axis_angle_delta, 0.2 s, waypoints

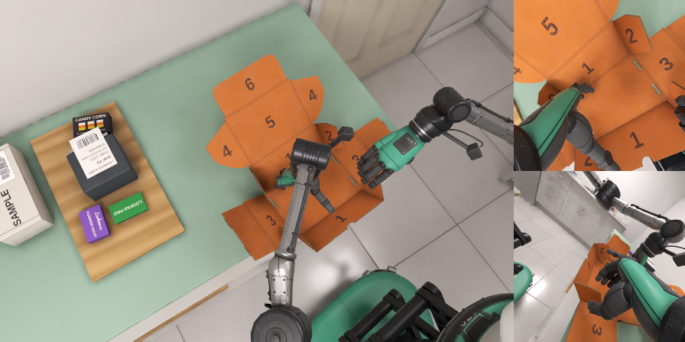R 443 -118 98, 1 21 -98, 4 98 21, 42, tips 15 18 124, 21 75 125, 4 75 125, -12 76 121, -27 78 109. L 509 30 58, -61 2 -79, -79 2 61, 96, tips 15 32 111, 21 -124 112, 4 -135 110, -13 -126 109, -29 -120 89. Base. Camera 393 317 962, 26 -24 -94, -63 -78 2

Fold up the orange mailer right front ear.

right position: 0.0 0.1 -1.9; rotation: -0.75 0.44 0.49 0.1; gripper: 2.9; thumb: 0.0 0.9 0.0; index: 0.0 -0.9 0.0; middle: 0.0 -0.9 0.0; ring: 0.0 -0.8 0.0; little: 0.0 -0.8 0.0
left position: -1.3 0.2 -0.9; rotation: 0.07 0.96 -0.26 2.7; thumb: 0.0 0.0 0.0; index: 0.0 0.0 0.0; middle: -0.3 0.0 -0.1; ring: 0.0 0.0 0.0; little: 0.0 -0.1 -0.1
base: 0.0 0.0 0.0
